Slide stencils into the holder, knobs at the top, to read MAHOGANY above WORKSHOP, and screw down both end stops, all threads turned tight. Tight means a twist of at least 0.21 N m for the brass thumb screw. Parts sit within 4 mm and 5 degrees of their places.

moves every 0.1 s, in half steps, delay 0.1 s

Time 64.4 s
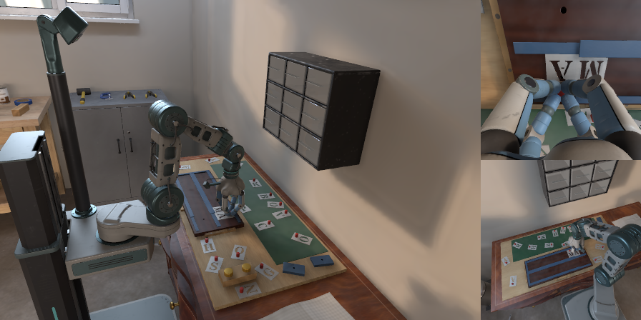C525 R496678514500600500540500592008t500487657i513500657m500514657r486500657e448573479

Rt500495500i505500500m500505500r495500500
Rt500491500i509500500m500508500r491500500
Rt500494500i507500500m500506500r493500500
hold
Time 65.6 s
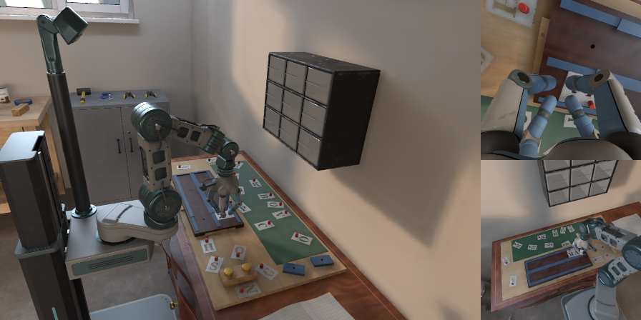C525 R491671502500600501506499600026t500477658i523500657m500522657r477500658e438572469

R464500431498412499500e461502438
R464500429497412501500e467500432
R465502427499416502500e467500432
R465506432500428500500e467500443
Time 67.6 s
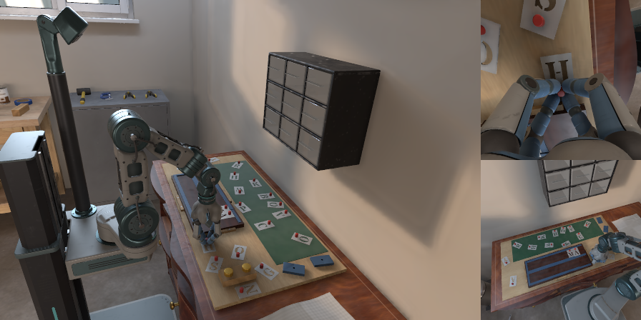C525 R477682476500600500419500559009t500487658i515500657m500515658r485500658e428572448

Rt500501499i495500500r501500500
Rt500505497i496500497m500493496r505500497
Rt500509496i491500495m500487494r510500494
Rt500511494i487500491m500483491r515500491
Rt500510495i487500493m500484492r514500492
hold
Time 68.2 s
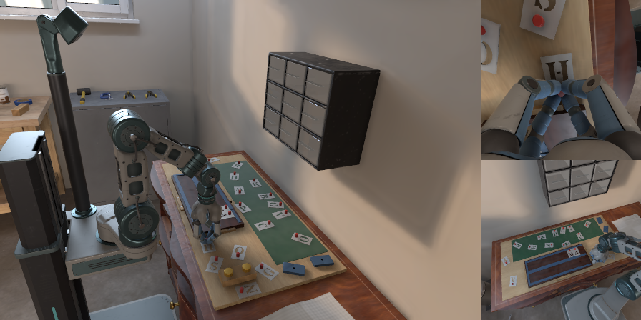C525 R477682476500600500419500559007t500488658i513500657m500514658r487500657e428572448

Rm500485492
hold
R500496500
R501480503
R504462506500502500500
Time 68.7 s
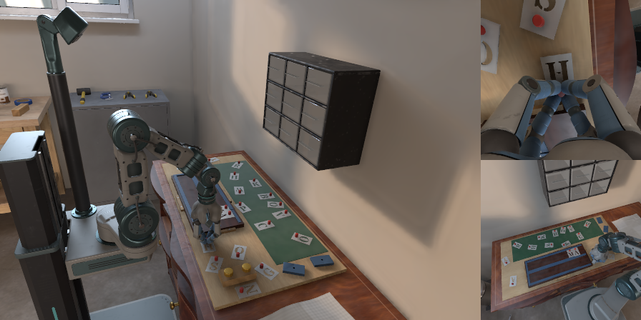C525 R477682476500600500419500559006t500489657i513500657m500514658r487500657e428572448

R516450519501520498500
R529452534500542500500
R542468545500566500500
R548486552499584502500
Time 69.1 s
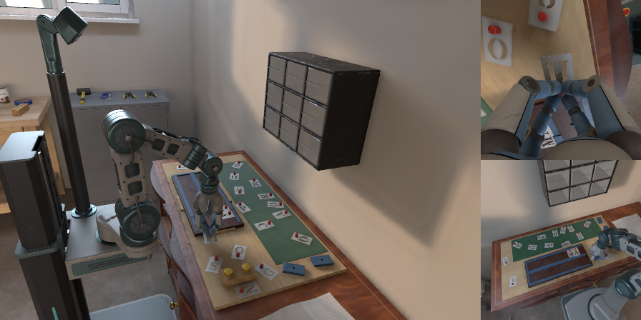C525 R480673480500600500429500570006t500489657i513500657m500514658r487500657e426572447

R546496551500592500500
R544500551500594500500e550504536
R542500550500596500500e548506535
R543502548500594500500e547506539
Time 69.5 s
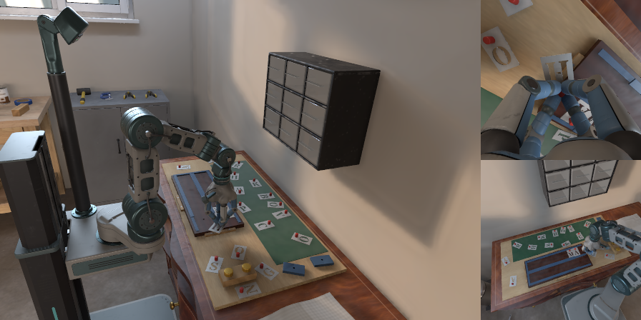C525 R490671490500600500485500599006t500489657i513500657m500514658r487500657e436572455

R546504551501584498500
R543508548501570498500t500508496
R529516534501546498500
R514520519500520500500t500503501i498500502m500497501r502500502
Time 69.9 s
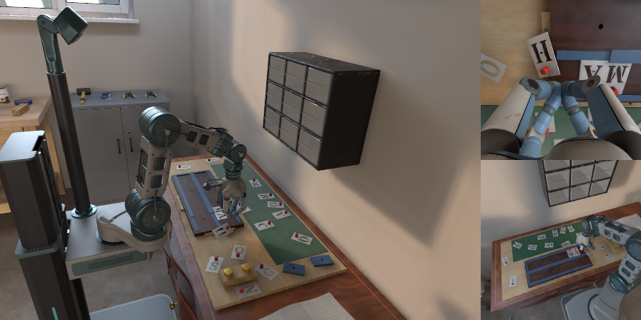C525 R499672501500600500544500590001t500490657i511500656m500511656r490500656e446574464

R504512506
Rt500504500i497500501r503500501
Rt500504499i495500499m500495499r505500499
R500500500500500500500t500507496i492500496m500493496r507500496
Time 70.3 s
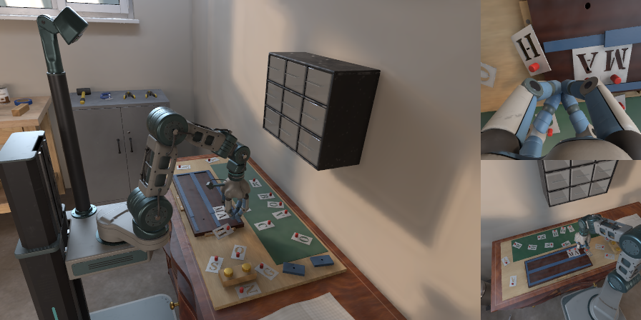C525 R501674503500600500552501585003t500490659i512500659m500512659r488500659e449574467

R498492495502498501500t500504497i495500497m500495497r504500497
R495480485504496502500t500496498i503500498m500503498r497500498
R491480468517484505500t500489499i510500499m500510499r491500499
R490490457535468510500t500489499i511500499m500511499r490500499
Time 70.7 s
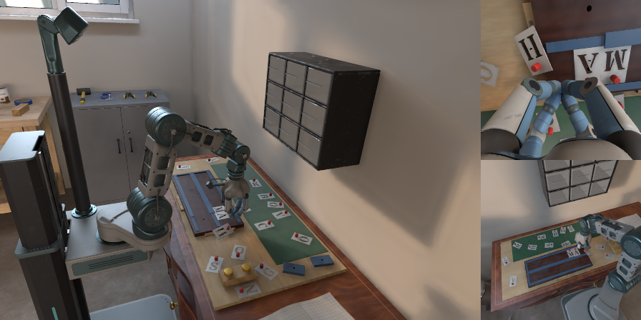C525 R501672502499600501551500586004t500489658i512500658m500512658r488500658e448574465

R489496448544456508500
R488500445544452503500i504500500m500504500
R486506455532464500500
R490512466515480500500
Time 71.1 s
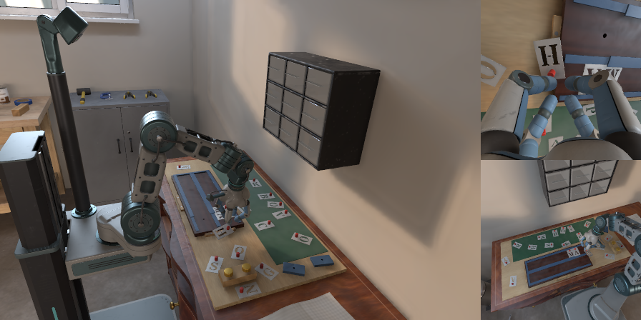C525 R498671493491596526526477594025t500478657i522500658m500522657r479500657e446574453

R495510481
R499504493500498500500
hold
hold
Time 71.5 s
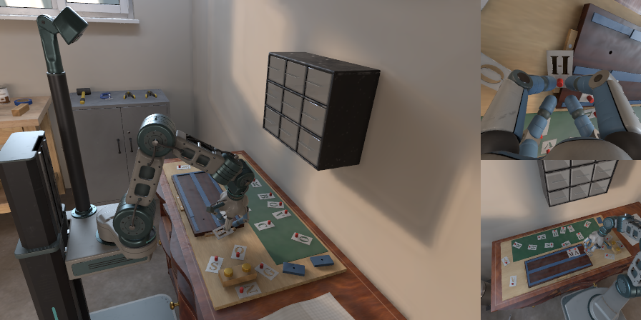C525 R496673488489594532517470594025t500478657i522500658m500522657r478500657e446575450

R502512501507498505500
R502524501511498509500
R501528503510498508500
R498522506505498504500
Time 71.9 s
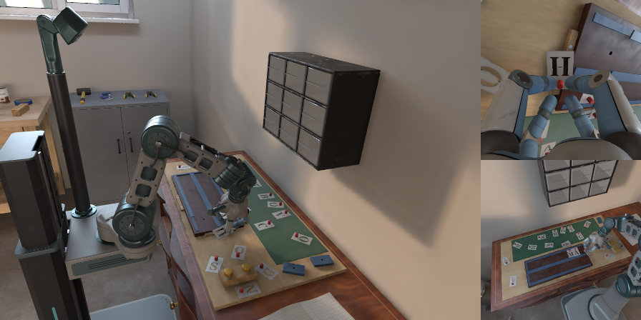C525 R497675488486592535517467593025t500478657i522500658m500522657r478500657e450576449

R497516507
R498514504
hold
R499502502
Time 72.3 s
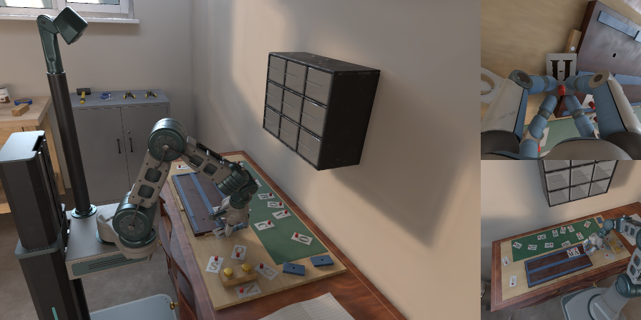C525 R496679489484591537517466592025t500478657i522500658m500522657r478500657e453578450

hold
Rt500505500i495500500m500495500r504500500
hold
Rt500505500i495500500m500495500r504500500
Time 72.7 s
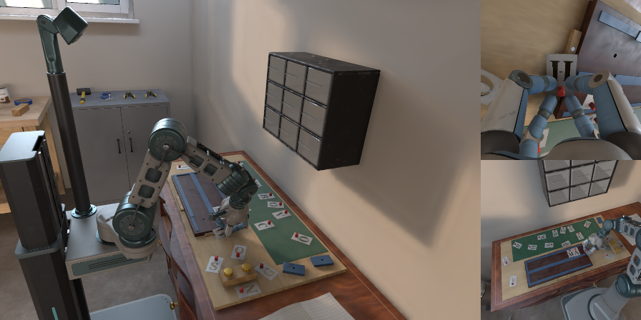C525 R496679490484591537517466592024t500479657i522500658m500522657r478500657e453578450

Rt500505500i494500500m500495500r504500500
Rt500505500i495500500m500495500r504500500
Rt500505500i494500500m500495500r504500500
Rt500505500i494500500m500495500r504500500
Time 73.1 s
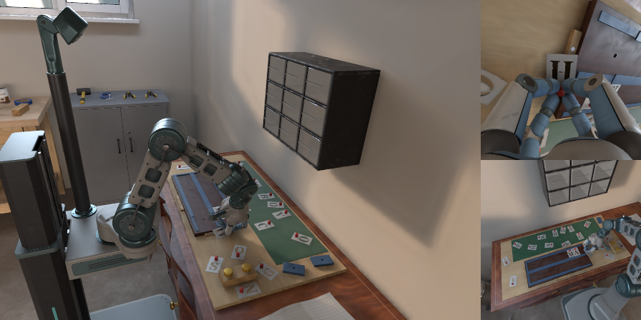C525 R496679490484591537517466592011t500486658i515500658m500515658r483500657e453578450

Rt500501499i499500499m500499499r501500500
Rt500504497i494500496m500493496r505500497
Rt500507495i489500493m500488493r510500494
Rt500510495i486500492m500485492r513500493
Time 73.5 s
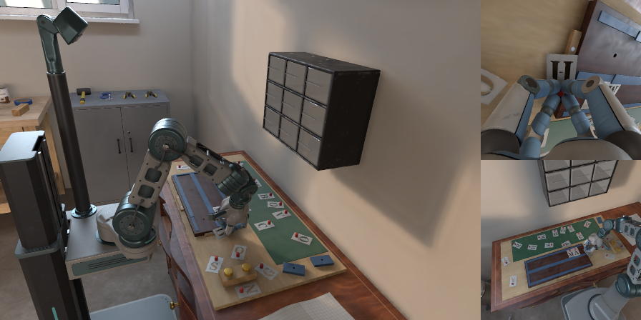C525 R496679490484591537517466592009t500487658i513500658m500514658r485500658e453578450

hold
hold
hold
R499480502
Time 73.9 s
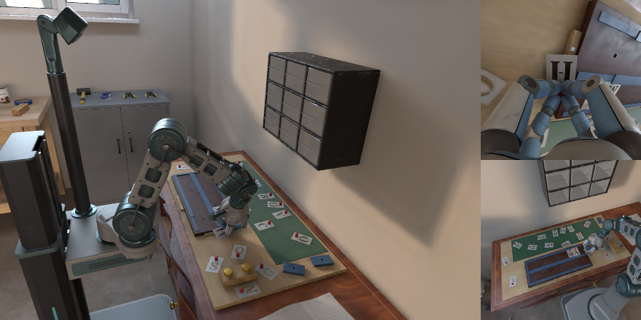C525 R496679490484591537517466592006t500488657i512500657m500513657r486500657e453578450

R501462507498502499500
R510458528482512497500
R516466550462524493500
R519482564449532488500
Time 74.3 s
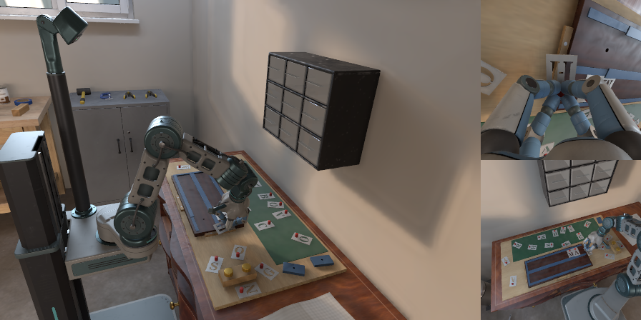C525 R497673491486593533520470593006t500488657i512500657m500513657r486500657e450576452

R517498559449534483500
R511514541463524485500
R505524524480512492500
R503518510493506497500
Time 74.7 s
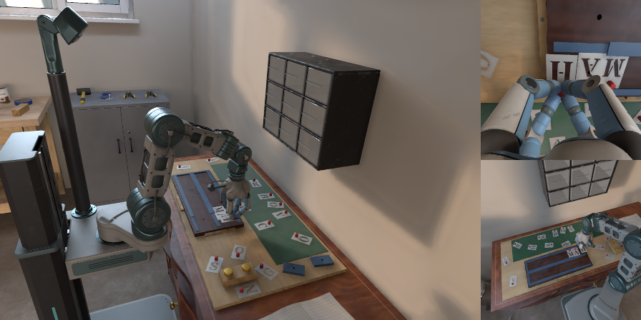C525 R501673502498600503538497592006t500488657i512500657m500513657r486500657e448574465

hold
hold
hold
R498508499500494494500
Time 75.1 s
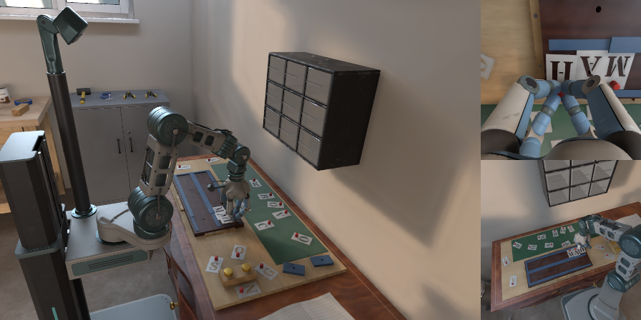C525 R501675503500600500541500591006t500488657i512500657m500513657r486500657e450574467

R496514498502490490500
R494512498
R496508498502498496500
R498504499
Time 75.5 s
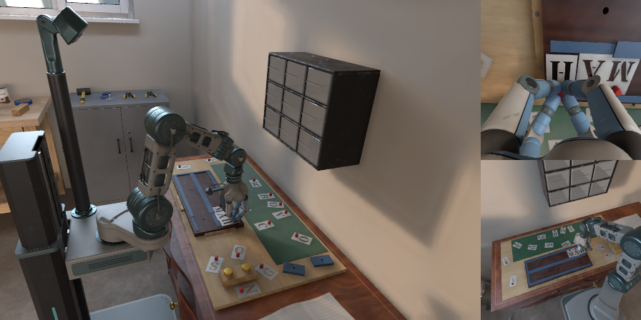C525 R501677503504600501537497593006t500488657i512500657m500513657r486500657e448574467

R494502498
R498504499500500506500
R501506503497500512500
R500506506
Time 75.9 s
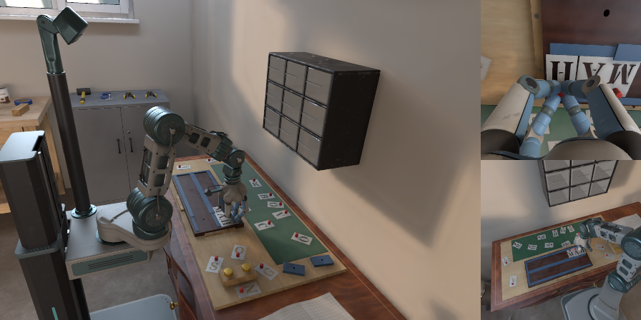C525 R500678503504600501537497593006t500488657i512500657m500513657r486500657e448574467

R496502516
R490500528
R486500540
R485500541
